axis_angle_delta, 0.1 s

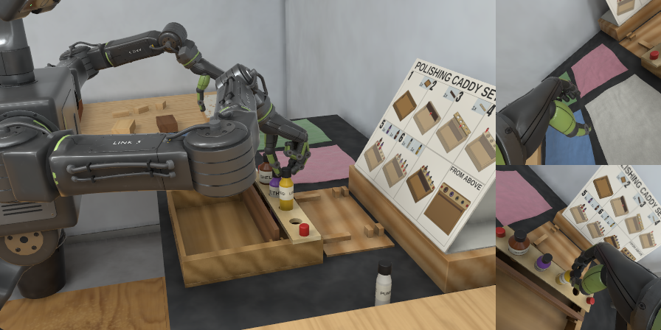R 516 -26 162, 0 0 -100, 99 15 0, 14, tips 15 32 124, 24 59 125, 7 61 124, -10 43 56, -22 42 51. L 440 407 189, -1 0 -100, -100 0 1, 65, tips 15 -7 124, 21 -87 125, 4 -87 125, -13 -87 122, -28 -90 109. Base. Camera 244 -988 591, 18 91 -39, 98 -21 -5

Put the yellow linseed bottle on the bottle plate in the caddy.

right position: 0.0 0.0 -0.5; gripper: 0.0; thumb: 0.2 1.3 -0.4; index: -0.1 -0.6 -0.2; middle: -0.1 -0.7 -0.2; ring: -0.1 0.0 0.1; little: 0.1 -0.1 0.1
left position: 0.0 0.0 0.0; rotation: 0.71 -0.70 0.05 0.1; gripper: 6.5; thumb: 0.0 0.0 0.0; index: 0.0 0.0 0.0; middle: 0.0 0.0 0.0; ring: 0.0 0.0 0.0; little: 0.0 0.0 0.0
base: 0.0 0.0 0.0
